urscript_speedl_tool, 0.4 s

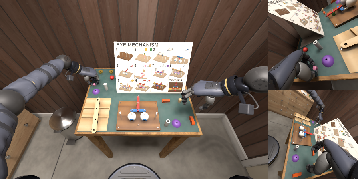R 249 438 263, 0 100 0, -87 0 50, 51, tips 15 14 124, 23 79 125, 7 80 125, -10 40 66, -21 40 59. L -261 597 514, 0 100 0, -94 0 -33, 8, tips 15 -30 124, 15 -64 126, 6 -43 74, -10 -40 66, -21 -39 60. Base. Head 0 52. Camera 1472, 0 79 61, 100 0 0

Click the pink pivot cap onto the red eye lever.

speedl(in_tool([0.000, 0.000, 0.000, 0.00, 0.00, 0.00]), a=5) # right
rq_move(120) # right
set_thumb([0.000, 0.000, 0.000]) # right
set_index([0.000, 0.000, 0.000]) # right
set_middle([0.000, 0.000, 0.000]) # right
set_ring([0.000, 0.000, 0.000]) # right
set_little([0.000, 0.000, 0.000]) # right
speedl(in_tool([0.000, 0.000, 0.000, 0.00, 0.00, 0.00]), a=5) # left
rq_move(255) # left
set_thumb([0.000, -0.008, 0.000]) # left
set_index([0.002, 0.010, 0.001]) # left
set_middle([0.000, 0.000, 0.000]) # left
set_ring([0.000, 0.000, 0.000]) # left
set_little([0.000, 0.000, 0.000]) # left
set_base([0.000, 0.000, 0.000])
set_head([0.00, 0.00])
